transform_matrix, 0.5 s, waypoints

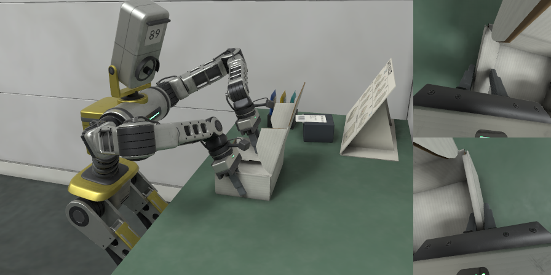R 452 -123 26, 46 2 -89, 2 -100 -1, 10. L 445 113 60, 35 1 -94, 3 -100 0, 34. Base. Camera 750 -1189 661, -33 86 -39, 94 34 -4
right matrix: 0.886 0.023 0.462 0.452 0.018 -1.000 0.016 -0.123 0.463 -0.006 -0.887 0.026; gripper: 0.010
left matrix: 0.938 0.031 0.345 0.445 0.030 -1.000 0.009 0.113 0.345 0.002 -0.938 0.060; gripper: 0.034
base: 0.000 0.000 0.000

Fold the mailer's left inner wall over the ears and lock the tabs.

right matrix: 0.881 0.018 0.473 0.453 0.014 -1.000 0.012 -0.124 0.473 -0.004 -0.881 0.017; gripper: 0.008
left matrix: 0.932 0.032 0.362 0.446 0.028 -1.000 0.014 0.116 0.362 -0.002 -0.932 0.052; gripper: 0.026
base: 0.000 0.000 0.001
